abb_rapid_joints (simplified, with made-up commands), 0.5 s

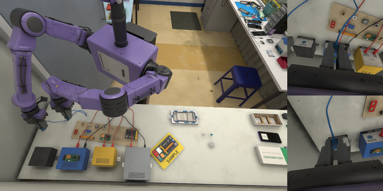R joints 139 5 7 101 9 -27 -26, 564 -194 143, 26 16 -95, -52 85 0, 15. L joints 112 -6 71 87 -52 -96 149, 448 -96 189, 25 16 -95, -52 85 0, 12. Torso joints 788. Base. Camera 496 392 931, -45 -25 -86, -54 84 4
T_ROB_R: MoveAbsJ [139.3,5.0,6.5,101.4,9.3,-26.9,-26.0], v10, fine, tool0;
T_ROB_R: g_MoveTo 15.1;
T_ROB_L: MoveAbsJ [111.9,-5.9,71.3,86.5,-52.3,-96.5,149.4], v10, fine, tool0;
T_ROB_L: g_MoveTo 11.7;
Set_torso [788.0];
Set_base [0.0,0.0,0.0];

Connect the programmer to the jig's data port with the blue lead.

T_ROB_R: MoveAbsJ [133.4,3.4,7.5,96.0,9.4,-25.6,-25.8], v80, fine, tool0;
T_ROB_R: g_MoveTo 0.0;
T_ROB_L: MoveAbsJ [110.8,-5.9,70.7,85.5,-53.6,-95.6,148.3], v30, fine, tool0;
T_ROB_L: g_MoveTo 0.0;
Set_torso [786.7];
Set_base [0.1,0.0,0.0];
